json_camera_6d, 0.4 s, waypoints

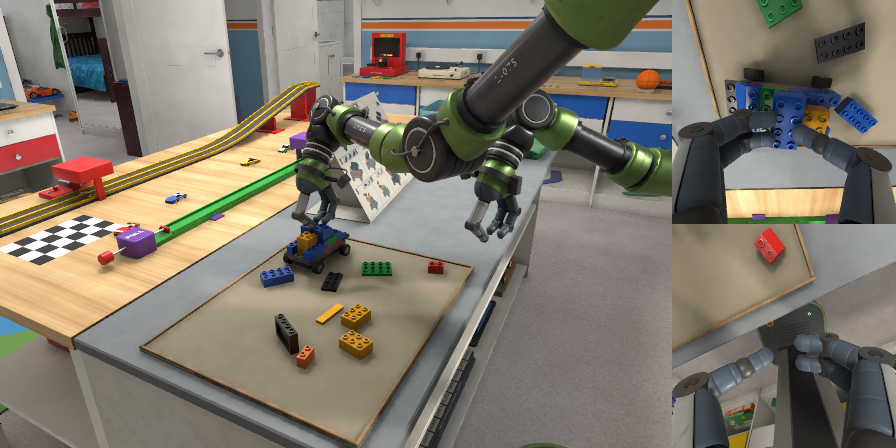R 288 28 922, 3 91 42, 77 -29 57, 21, tips 0 -19 130, 12 18 131, -12 18 131. L -42 5 1073, 4 92 40, -58 34 -74, 15, tips 0 16 129, 12 -15 130, -12 -16 131. Base. Camera 533, -3 -91 -41
{"right": {"position": [0.288, 0.028, 0.922], "rotation": [-0.641, -0.303, 0.705, 0.767, -0.287, 0.574], "gripper": 0.021, "thumb": [0.000, -0.019, 0.130], "index": [0.012, 0.018, 0.131], "middle": [-0.012, 0.018, 0.131]}, "left": {"position": [-0.042, 0.005, 1.073], "rotation": [0.811, 0.207, -0.547, -0.584, 0.344, -0.735], "gripper": 0.015, "thumb": [0.000, 0.016, 0.129], "index": [0.012, -0.015, 0.130], "middle": [-0.012, -0.016, 0.131]}, "base": [0.000, 0.000, 0.000]}

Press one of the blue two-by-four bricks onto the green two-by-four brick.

{"right": {"position": [0.288, 0.028, 0.922], "rotation": [-0.641, -0.303, 0.705, 0.767, -0.288, 0.574], "gripper": 0.021, "thumb": [0.000, -0.020, 0.130], "index": [0.012, 0.019, 0.131], "middle": [-0.012, 0.018, 0.131]}, "left": {"position": [-0.040, 0.025, 1.079], "rotation": [0.811, 0.204, -0.548, -0.584, 0.341, -0.737], "gripper": 0.000, "thumb": [0.000, 0.012, 0.128], "index": [0.012, -0.012, 0.130], "middle": [-0.012, -0.012, 0.130]}, "base": [0.000, 0.000, 0.000]}
